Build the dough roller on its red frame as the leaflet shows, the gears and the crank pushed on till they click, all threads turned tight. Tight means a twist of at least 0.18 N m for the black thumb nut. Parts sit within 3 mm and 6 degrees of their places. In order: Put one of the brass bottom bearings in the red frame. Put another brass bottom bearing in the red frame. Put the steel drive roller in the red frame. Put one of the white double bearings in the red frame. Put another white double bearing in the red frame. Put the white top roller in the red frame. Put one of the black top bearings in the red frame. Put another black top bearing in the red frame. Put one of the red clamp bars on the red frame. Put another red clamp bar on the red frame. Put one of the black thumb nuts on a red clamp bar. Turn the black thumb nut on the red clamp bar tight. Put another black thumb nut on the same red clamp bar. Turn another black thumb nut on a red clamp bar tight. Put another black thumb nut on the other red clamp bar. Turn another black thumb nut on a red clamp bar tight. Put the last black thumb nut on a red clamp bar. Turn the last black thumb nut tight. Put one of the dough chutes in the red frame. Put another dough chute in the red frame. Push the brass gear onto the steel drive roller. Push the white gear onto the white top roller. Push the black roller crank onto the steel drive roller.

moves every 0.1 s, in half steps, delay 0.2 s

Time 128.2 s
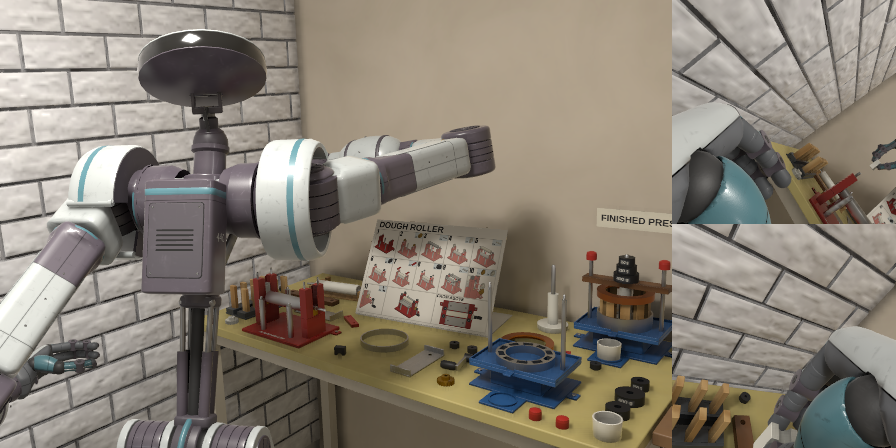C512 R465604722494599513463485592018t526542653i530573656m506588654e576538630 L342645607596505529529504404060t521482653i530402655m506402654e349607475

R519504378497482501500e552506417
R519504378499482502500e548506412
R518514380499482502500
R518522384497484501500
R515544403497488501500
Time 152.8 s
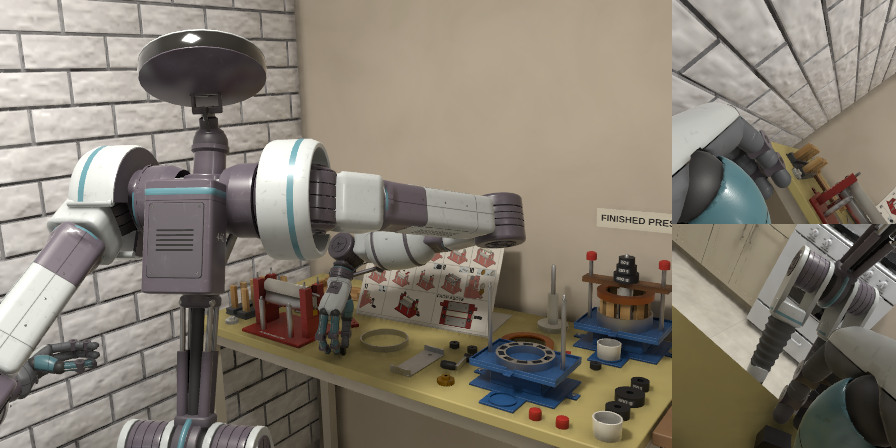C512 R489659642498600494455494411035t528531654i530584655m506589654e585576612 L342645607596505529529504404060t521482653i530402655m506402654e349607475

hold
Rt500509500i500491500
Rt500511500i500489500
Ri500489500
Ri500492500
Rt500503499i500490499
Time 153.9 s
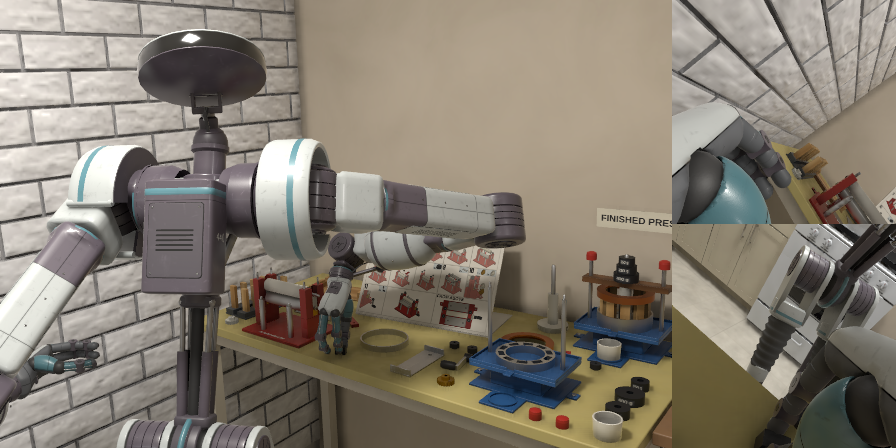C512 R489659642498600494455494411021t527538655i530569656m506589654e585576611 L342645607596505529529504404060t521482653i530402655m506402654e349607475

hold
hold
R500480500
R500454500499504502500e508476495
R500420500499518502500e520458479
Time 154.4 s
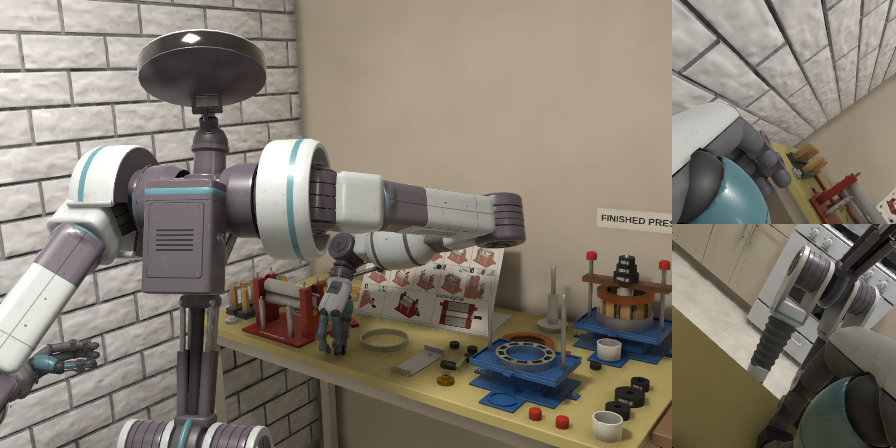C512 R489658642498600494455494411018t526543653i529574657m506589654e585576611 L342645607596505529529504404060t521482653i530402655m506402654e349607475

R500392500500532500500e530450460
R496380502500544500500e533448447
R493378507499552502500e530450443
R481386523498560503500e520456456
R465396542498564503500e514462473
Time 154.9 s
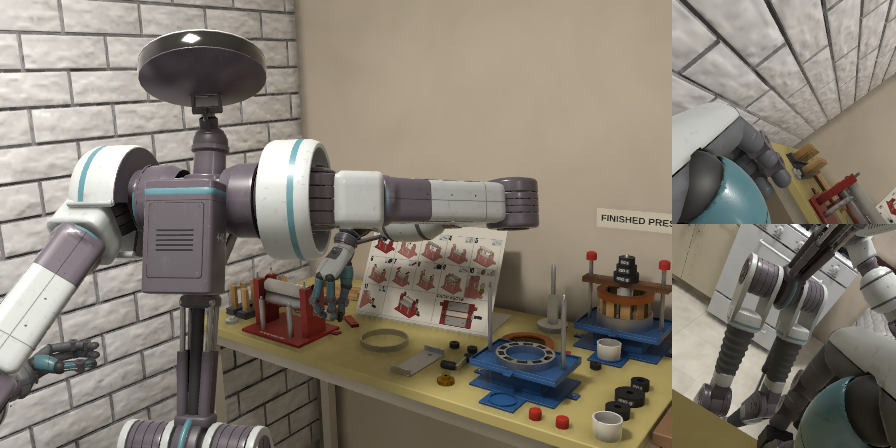C512 R488630643496600495429494430018t526544653i529574657m506589654e592563601 L342645607596505529529504404060t521482653i530402655m506402655e349607475

R448414562498568503500e505470496
R436434576500572504500e496478514
R428454585501572503500e491480530
R426472588502570504500e484482542
R427484587504568505500e478482547
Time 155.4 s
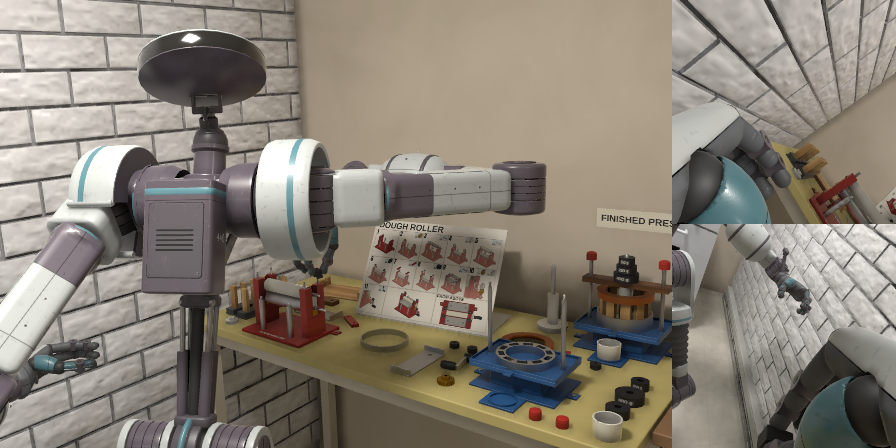C512 R474609660493600497401493486018t526544653i529574657m506589654e592555602 L342645607596505529529504404060t521482653i530402655m506402654e349607475

R428494582504566505500e475484552
R428498582504562505500e467484564
R430498583505558503500e459488574
R426504586503554502500e449520582
R421510590503554502500e437538590
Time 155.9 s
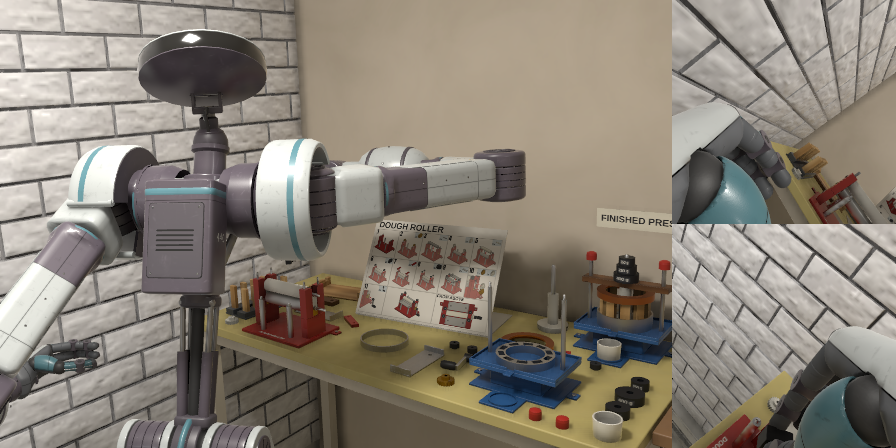C512 R455607683491600502410491544018t526544653i529574657m506589654e584550619 L342645607596505529529504404060t521482653i530402655m506402654e349607475

R426530586505550503500e432542587
R440550571506540501500
R458560549504526500500
R479550522
R496534507
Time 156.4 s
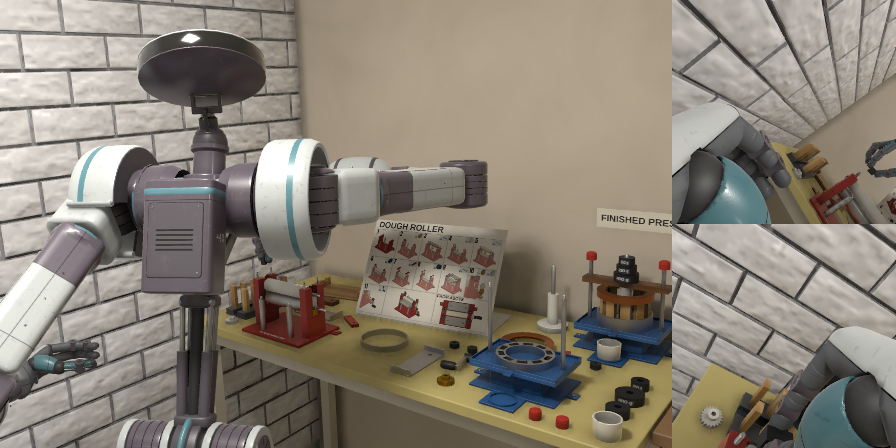C512 R437616703492599506434490574018t526544653i529574657m506589654e568560640 L342645607596505529529504404060t521482653i530402655m506402655e349607475

R500516500
hold
R498502499
hold
hold
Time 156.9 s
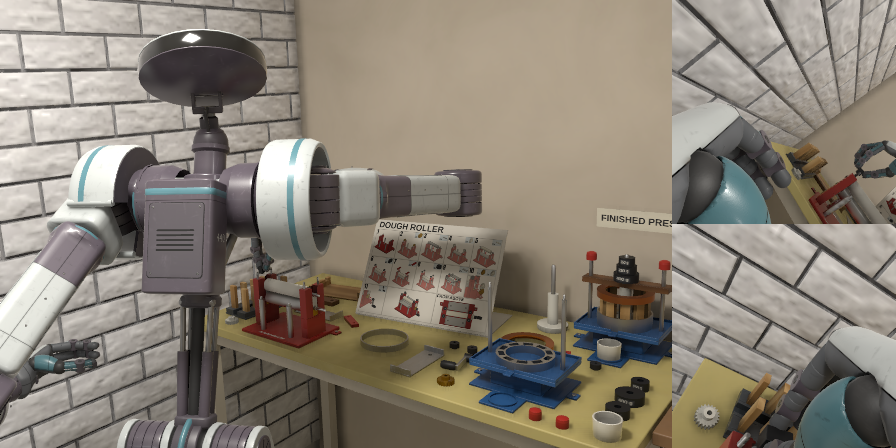C512 R437620703492599507435489575018t526544653i529574657m506589654e567564640 L342645607596505529529504404060t521482653i530402655m506402654e349607475

R502500501502502501500
R503504499505504503500
R503508495508504503500
R504508493510504504500
R505506496511504505500
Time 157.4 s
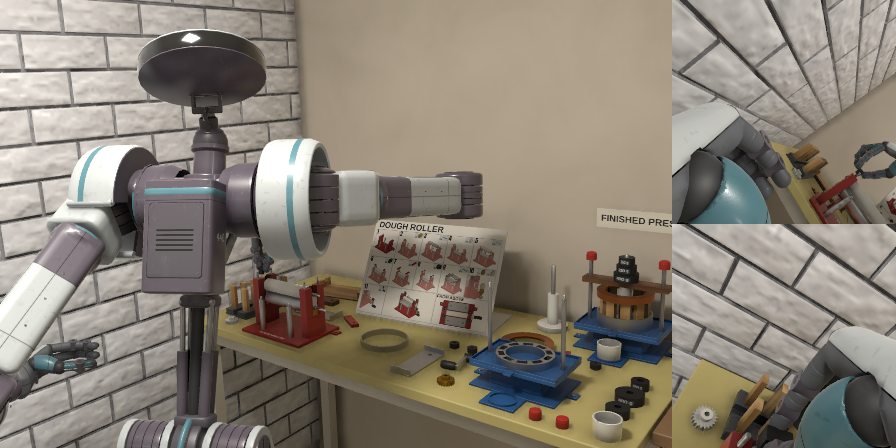C512 R437621703491599511436486576018t526544653i529574657m506589654e568566639 L342645607596505529529504404060t521482653i530402655m506402654e349607475

R504508498
R501506498
R498504499
R497504498
R498504499
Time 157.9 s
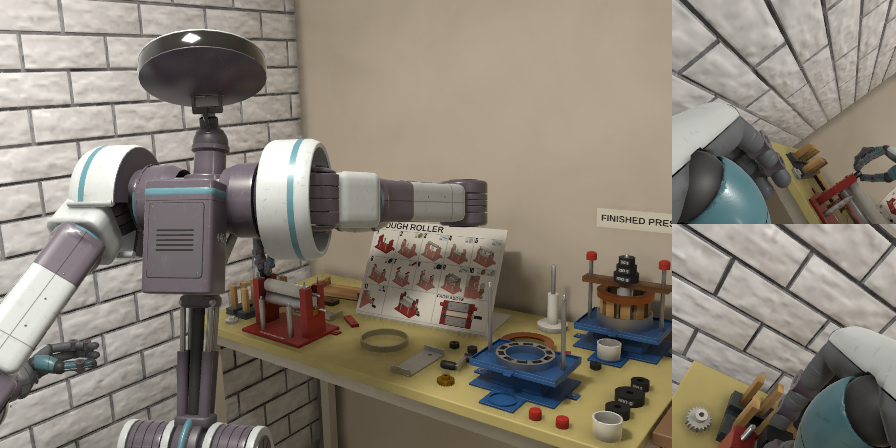C512 R438623703489598516438481576018t526544653i529574657m506589654e570570636 L342645607596505529529504404060t521482653i530402655m506402654e349607475

R500504500499502502500e500496500
R502506501498502503500e503496499
R503506502495500504500e505500496
R503510502491500506500
R502506504490500508500
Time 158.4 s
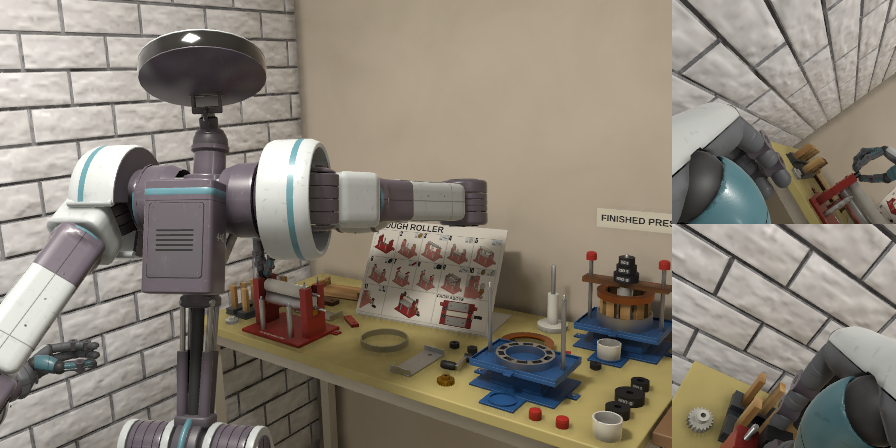C512 R438624702487598514439481577018t526544653i529575657m506589654e570570636 L342645607596505529529504404060t521482653i530402655m506402654e349607475

R503508502
hold
hold
hold
Rt505491500i500501500
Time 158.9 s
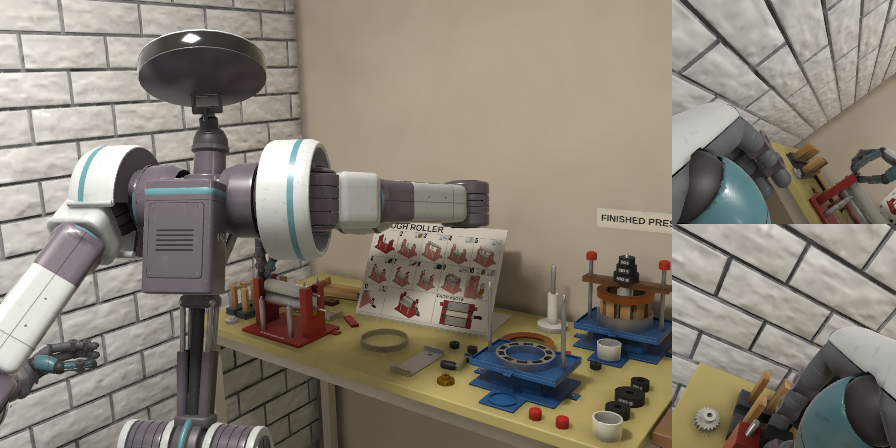C512 R438625703484598510440482578017t526544653i529575657m506589654e571570635 L342645607596505529529504404060t521482653i530402655m506402655e349607475

Rt508485500
Rt511480499
Rt509480500i500499500
Rt503488501
Rt495504501i500502499
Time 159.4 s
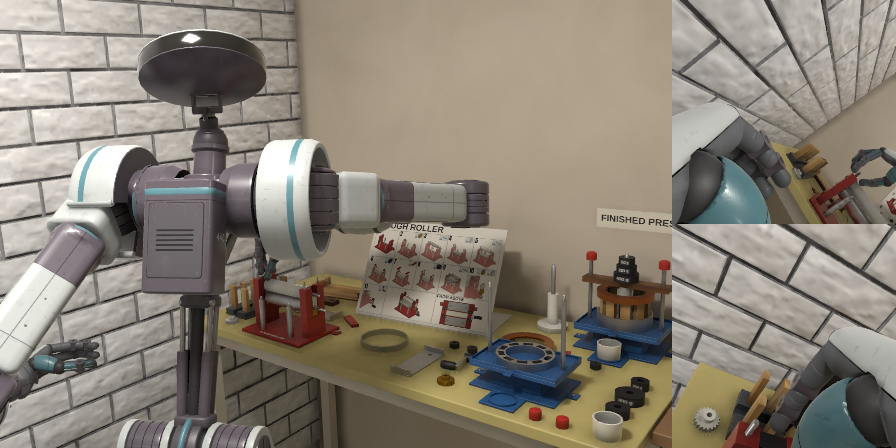C512 R438625703484598510440482578036t537526652i529576657m506589654e571570635 L342645607596505529529504404060t521482653i530402655m506402654e349607475

Rt492511501i501506499
Rt491513500
Rt487519499i500502499
R501502503t484520497
Rt484517497
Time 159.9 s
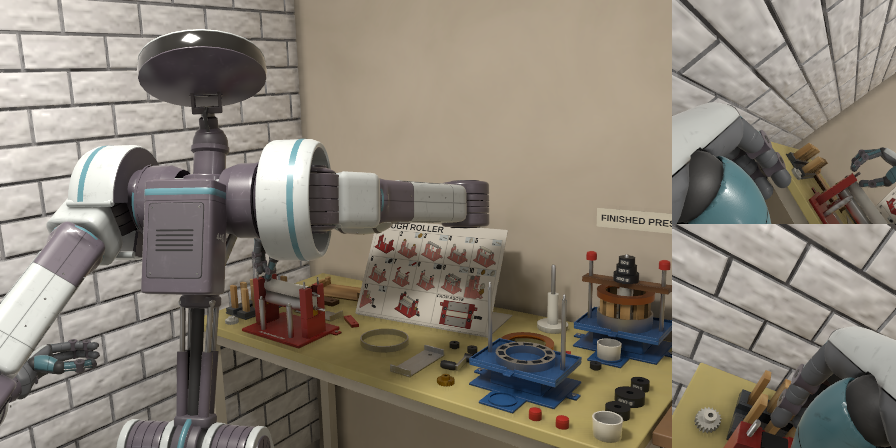C512 R438625702484598510440482578029t530535653i530580656m506589654e571570635 L342645607596505529529504404060t521482653i530402655m506402654e349607475

Rt498501500
Rt509488502i500501500
R500494500t512484503
R501476498t516475502
R500458500t513481501
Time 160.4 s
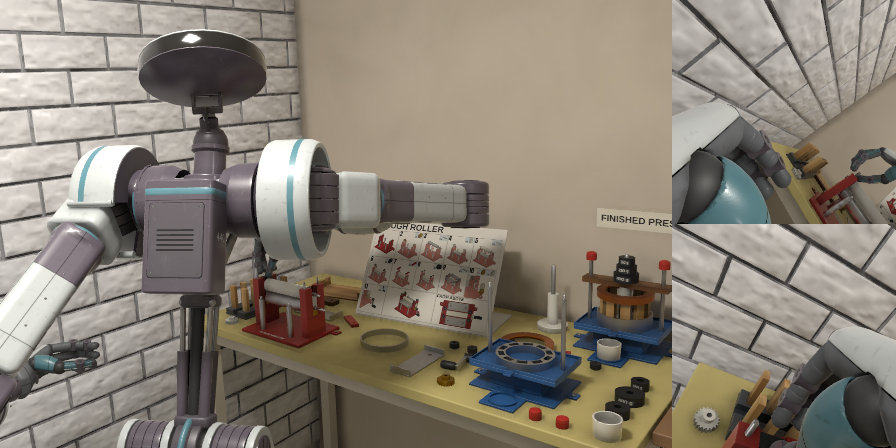C512 R438625703484598510440482578024t525540653i529580655m506589654e571570635 L342645607596505529529504404060t521482653i530402655m506402655e349607475

R500452500t502497500
R498460499t494507500e502472504
R500478500t493509500
Rt496506500
hold
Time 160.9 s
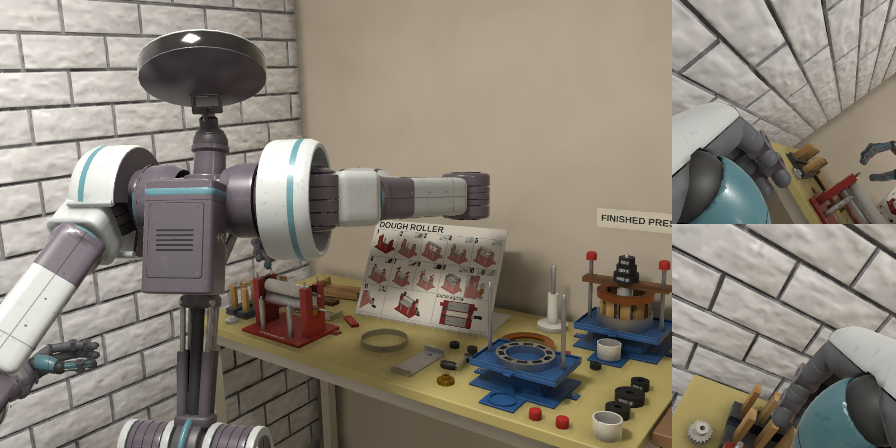C512 R438615703484598510440482578033t530531654i529580655m506589654e571564636 L342645607596505529529504404060t521482653i530402655m506402655e349607475

hold
Rt499496500i500505500m500490500
Rm500480494
Rm501478491
Rm501479489
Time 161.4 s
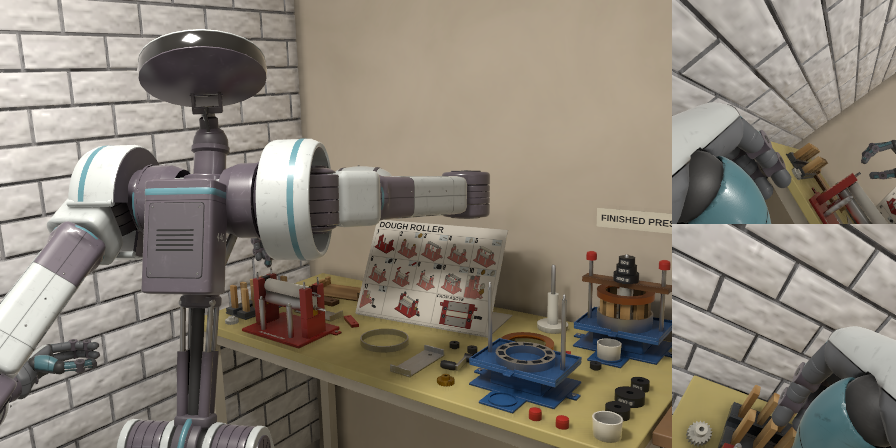C512 R438615703484598510440482578030t528531654i529584655m506579653e571564636 L342645607596505529529504404060t521482653i530402655m506402654e349607475

Rm501481487
Rm501482486
Rm500484485
Rm500486484
Rm500487483
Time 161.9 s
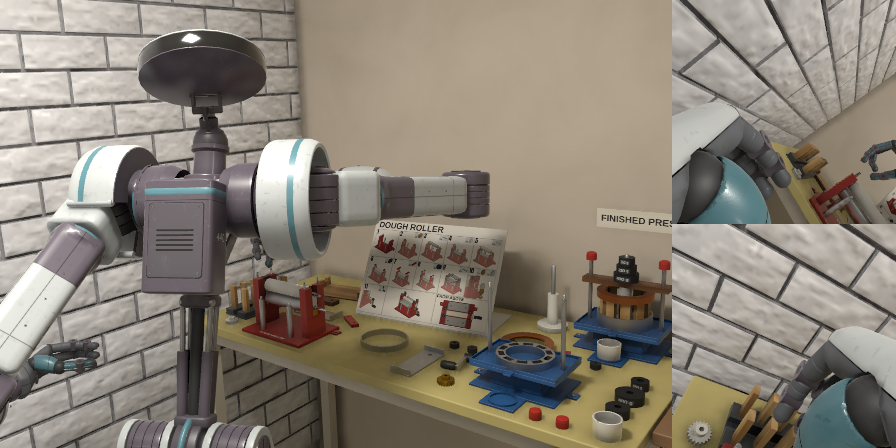C512 R438615703484598510440482578016t528530654i529585655m507547632e571564636 L342645607596505529529504404060t521482653i530402655m506402654e349607475

Rm501491485
Rm501496488
Rm500499491
R501498503m500501493
R515494514499504502500m500501493
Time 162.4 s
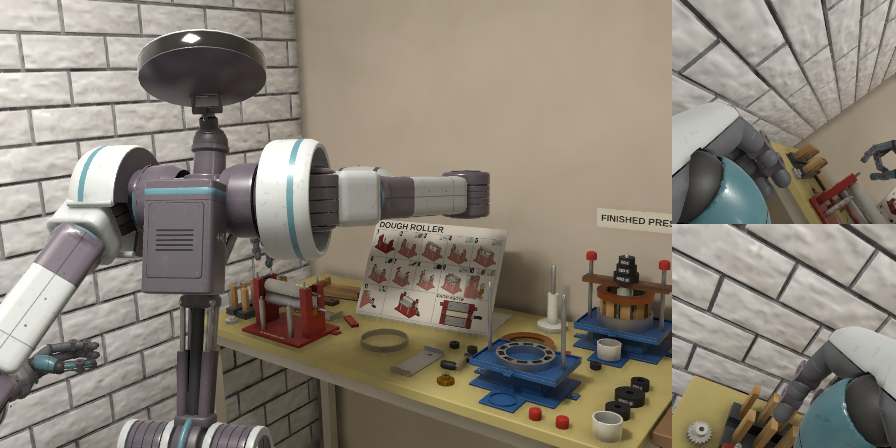C512 R438615703484598510440482578009t528530654i529585655m508534609e571564636 L342645607596505529529504404060t521482653i530402655m506402655e349607475

R532492532499512502500m500502493
R557494556499524502500m500502493
R577498576498536503500m500503494e516500482
R589500588497544505500m500503494e512502484
R591500592499550506500m500503494e506506490
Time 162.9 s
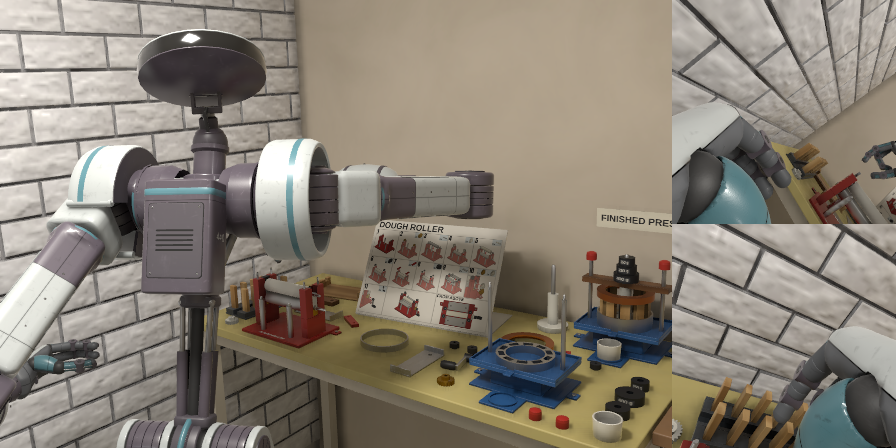C512 R449614714484598511454483587011t528530654i529585655m508537597e574564632 L342645607596505529529504404060t521482653i530402655m506402654e349607475

R590500591500556504500m500503494e499512497
R589500588500560504500m500504494e493514507
R589498588501564506500m500504495e486512515
R589504588501566506500m500504495e479514522
R588502590504566505500m500504495e471512531
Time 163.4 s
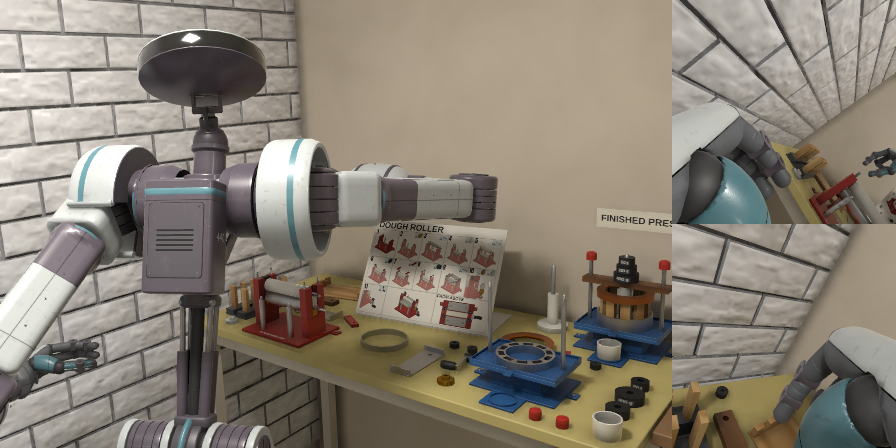C512 R474614739485597517505484599014t528530654i529585655m508543587e573566632 L342645607596505529529504404060t521482653i530402655m506402655e349607475

R586512589504568505500m500505495e462516538
R585518588504568505500m500504496e458518542
R583526587505564503500e450520547
R580546583505562503500m500501499e444528548
R575558580506560501500e437532548
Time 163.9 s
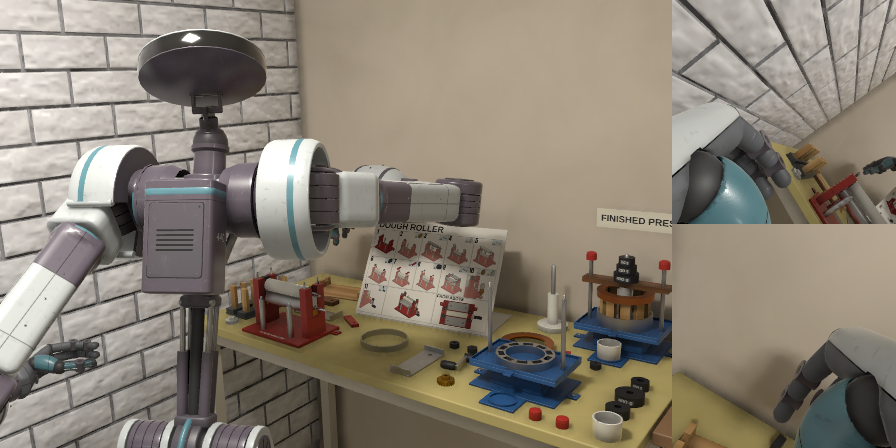C512 R498618763492596525562485577017t528530654i529585655m508549581e564571642 L342645607596505529529504404060t521482653i530402655m506402655e349607475

R562580567506554501500e432540545
R546600552506548501500e428550540
R526606530506540499500e433554532
R509604512506532499500e441552522
R501580503504520498500e459540512
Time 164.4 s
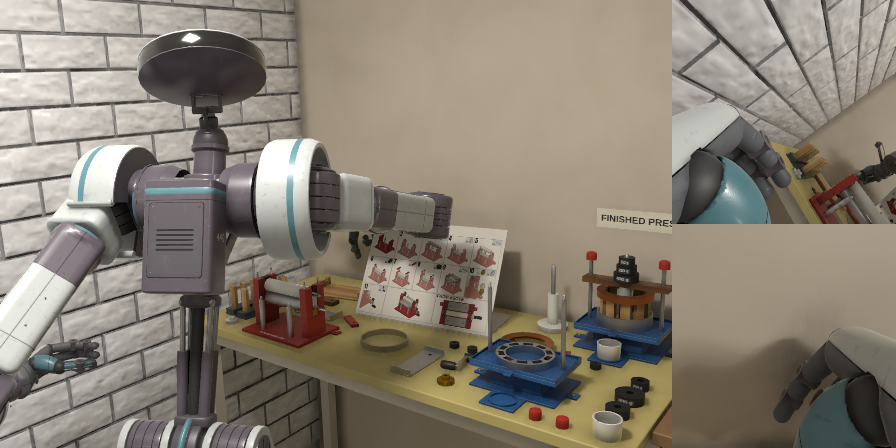C512 R514640780502595530591486540017t528530654i529585655m508550580e547582653 L342645607596505529529504404060t521482653i530402655m506402654e349607475

R499548502e478522505
R498522499501502498500
hold
R498500499
hold
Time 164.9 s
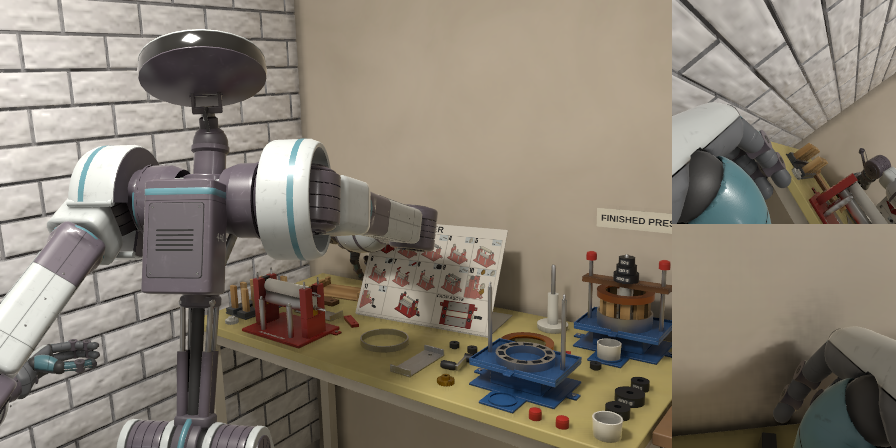C512 R515652780506595532594484531017t528530654i529585655m508550580e541588654 L342645607596505529529504404060t521482653i530402655m506402654e349607475

hold
hold
R507508504500496500500
R514518508500494500500
R514530508500494500500
R510532506500494500500
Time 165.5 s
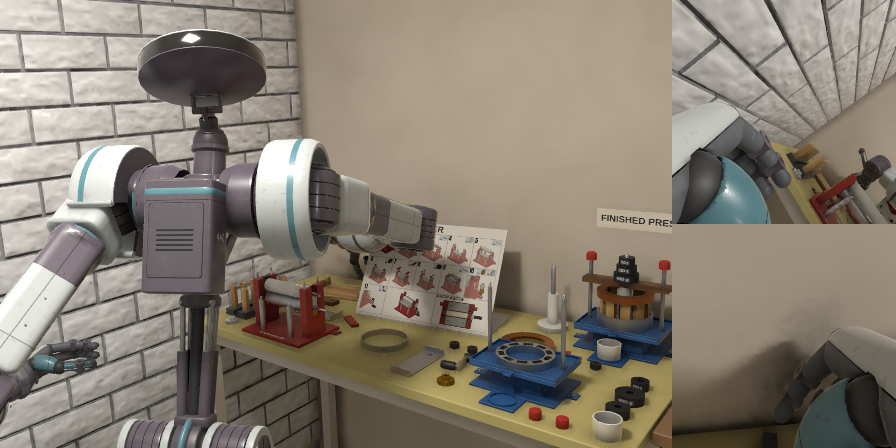C512 R515653781505595532593484532017t528530654i529585655m508550580e541588654 L342645607596505529529504404060t521482653i530402655m506402654e349607475

R505528503
R502518501
hold
hold
hold
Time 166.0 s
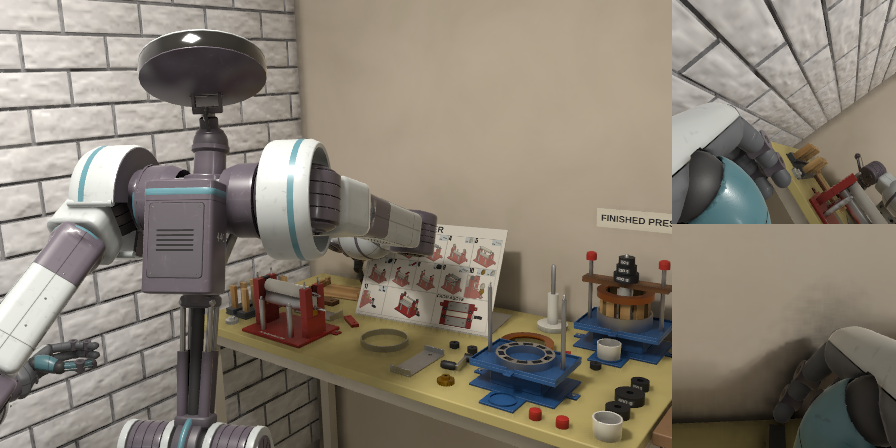C512 R517660782504595531592484535017t528530654i529585655m508550580e540591653 L342645607596505529529504404060t521482653i530402655m506402654e349607475

Rt500508500i500489500
hold
hold
Rt500507499i501491498
Rt500510497i501490497
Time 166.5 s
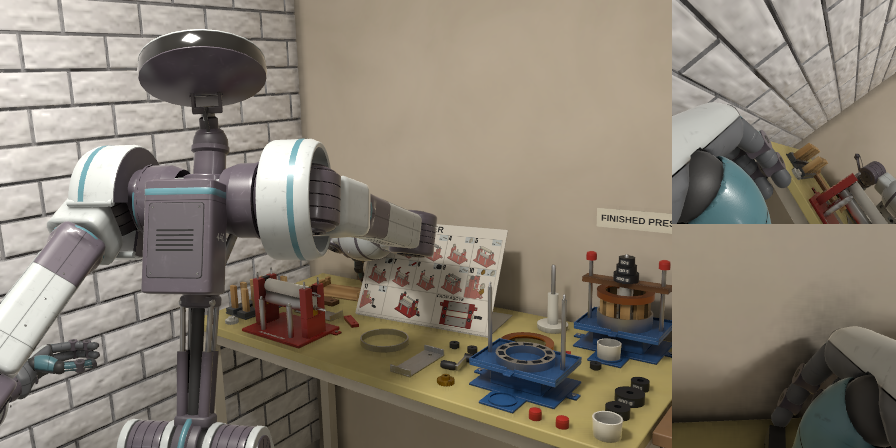C512 R517660782504595532592484535010t528534655i530579656m508550580e541591653 L342645607596505529529504404060t521482653i530402655m506402654e349607475

R500502500t500514496
Rt501517495
Rt501519494
Rt501520494
hold
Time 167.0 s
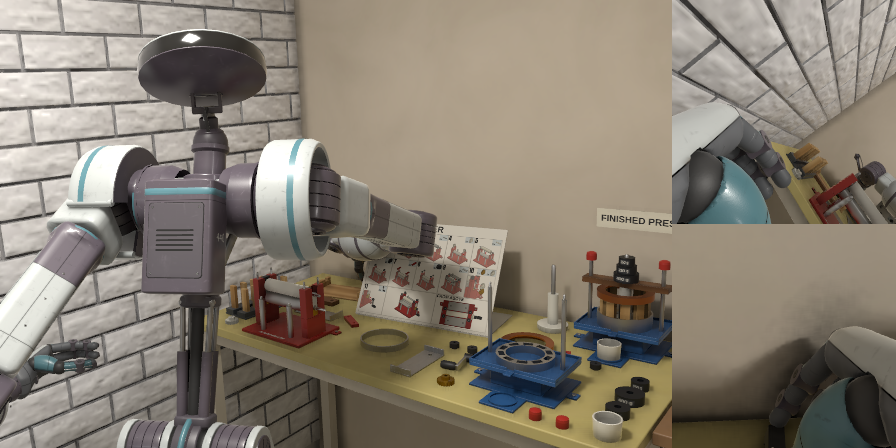C512 R517660782504595532592484535008t527536654i531580656m508550580e541591653 L342645607596505529529504404060t521482653i530402655m506402654e349607475

hold
R497480501
R490458501500496500500e512478503
R459440505499480502500t500490503e518468502
R426438509499464502500t500480505e516468501
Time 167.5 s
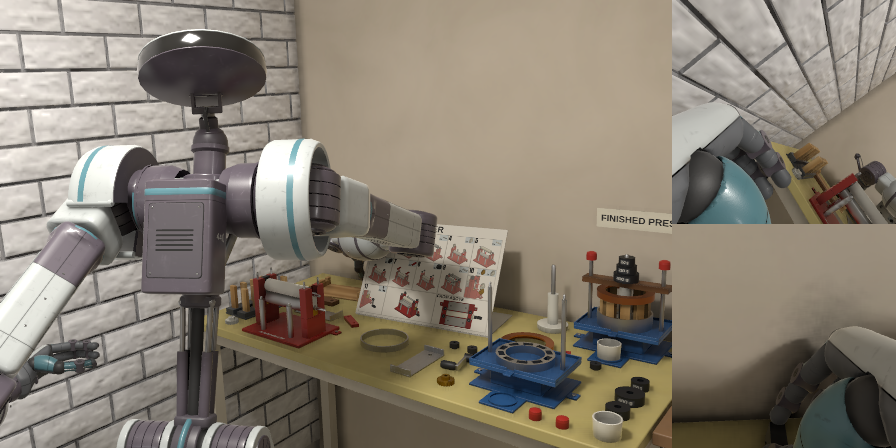C512 R517657782504595532592484536000t528546651i531578656m508550580e542589653 L342645607596505529529504404060t521482653i530402655m506402655e349607475

R397450514499450502500t501474505e511476502
R385476516499440502500t501480503e503486502
R379494517499434502500t500502500e498492503
R382494519501432503500t499514498e493490507
R425504510501456503500t499516497
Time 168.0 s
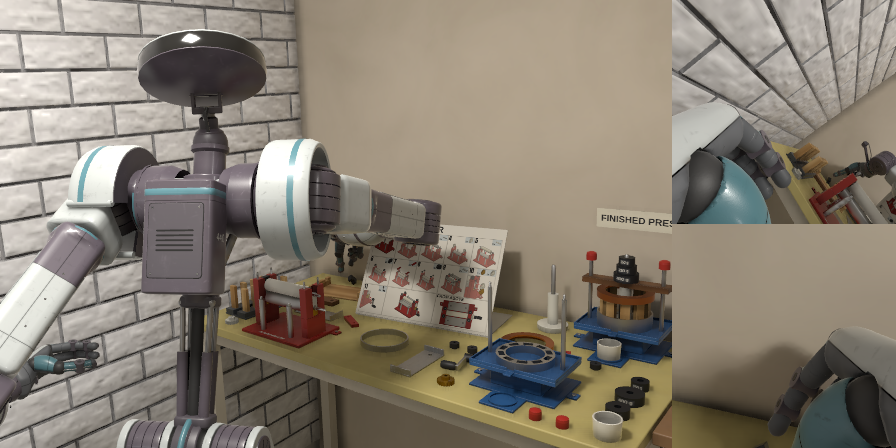C512 R492645785491595530570485570020t528519657i531569653m508550580e543583655 L342645607596505529529504404060t521482653i530402655m506402654e349607475

Rt500509498
R500500500t500504499
R500500500500500500500
hold
Rt500498500i500504501
